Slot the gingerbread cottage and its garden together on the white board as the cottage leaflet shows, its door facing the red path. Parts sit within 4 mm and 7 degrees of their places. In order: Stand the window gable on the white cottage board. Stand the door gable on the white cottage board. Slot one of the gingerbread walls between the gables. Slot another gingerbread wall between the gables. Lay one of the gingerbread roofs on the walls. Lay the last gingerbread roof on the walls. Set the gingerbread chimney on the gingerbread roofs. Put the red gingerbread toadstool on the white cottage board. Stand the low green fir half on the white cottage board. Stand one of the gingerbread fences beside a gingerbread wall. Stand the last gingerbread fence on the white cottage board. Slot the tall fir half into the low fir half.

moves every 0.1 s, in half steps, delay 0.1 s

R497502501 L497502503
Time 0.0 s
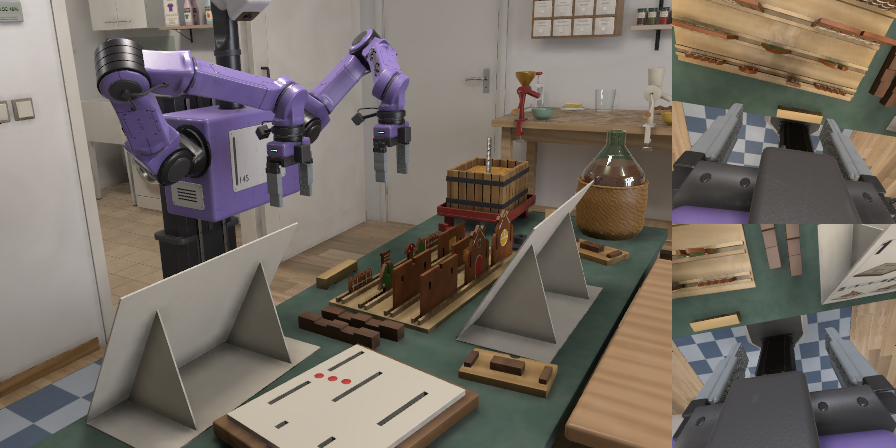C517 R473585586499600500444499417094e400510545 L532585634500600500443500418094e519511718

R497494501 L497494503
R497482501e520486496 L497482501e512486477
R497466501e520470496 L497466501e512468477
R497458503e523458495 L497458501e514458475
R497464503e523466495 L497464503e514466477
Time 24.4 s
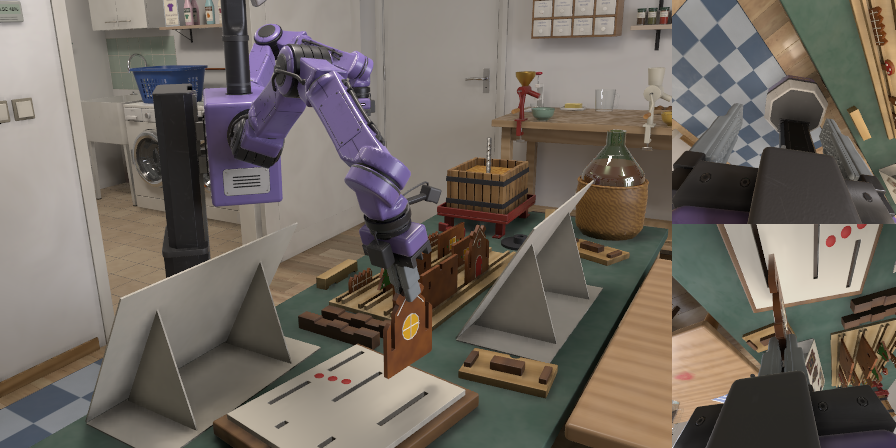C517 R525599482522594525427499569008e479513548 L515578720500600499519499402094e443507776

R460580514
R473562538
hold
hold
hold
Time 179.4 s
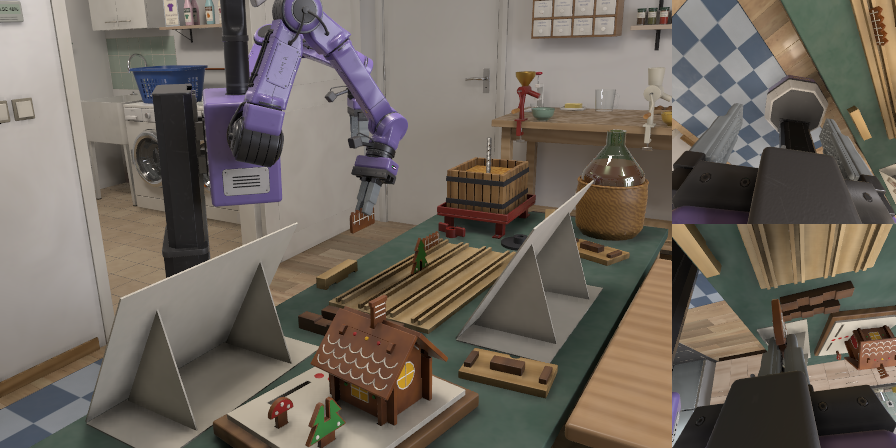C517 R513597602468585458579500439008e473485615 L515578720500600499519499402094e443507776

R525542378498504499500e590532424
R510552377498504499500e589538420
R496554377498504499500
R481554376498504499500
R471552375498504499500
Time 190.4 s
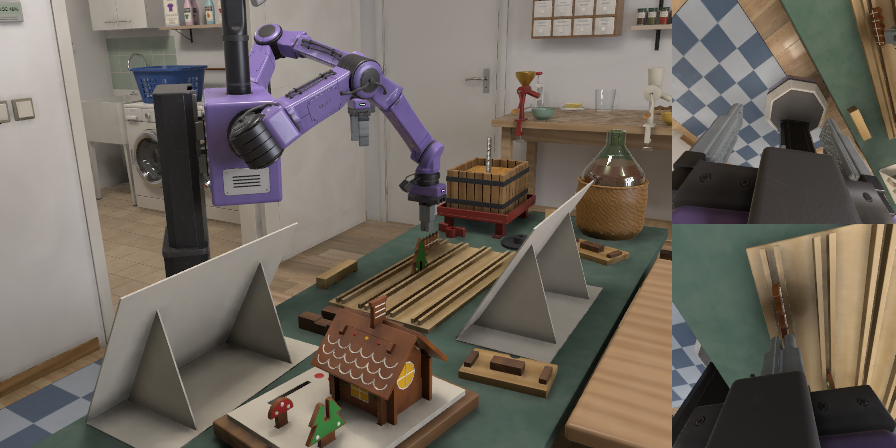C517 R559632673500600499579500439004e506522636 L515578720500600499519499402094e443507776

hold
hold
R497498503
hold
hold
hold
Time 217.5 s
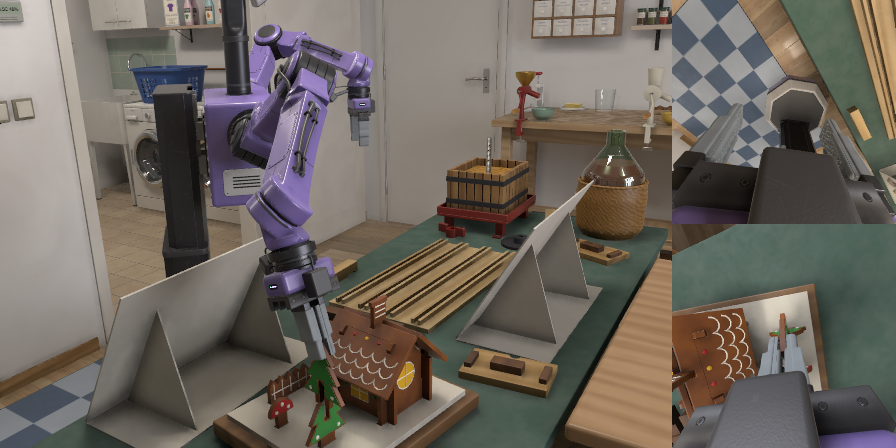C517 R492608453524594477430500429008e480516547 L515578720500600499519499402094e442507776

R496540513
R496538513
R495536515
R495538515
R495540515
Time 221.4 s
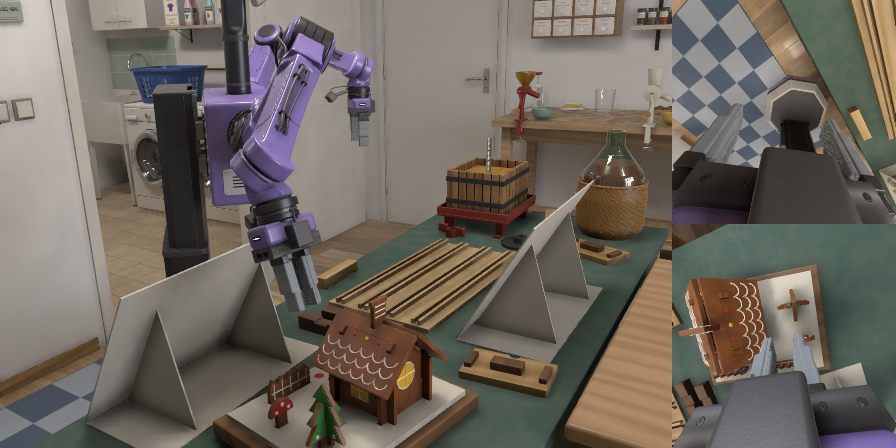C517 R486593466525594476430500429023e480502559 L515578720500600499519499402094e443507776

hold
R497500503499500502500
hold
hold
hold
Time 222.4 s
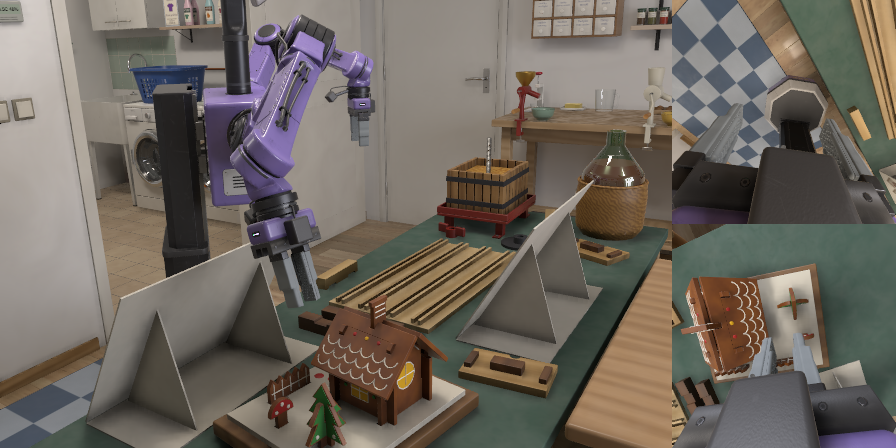C517 R486592467524594476430500429023e480501561 L515578720500600499519499402094e443507776

hold
hold
hold
hold
hold
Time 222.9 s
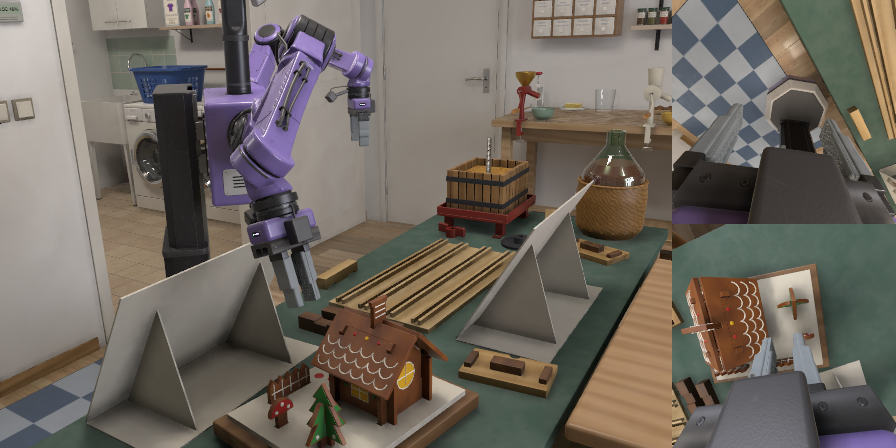C517 R486592467524594476430500429023e480501561 L515578720500600499519499402094e443507776

done
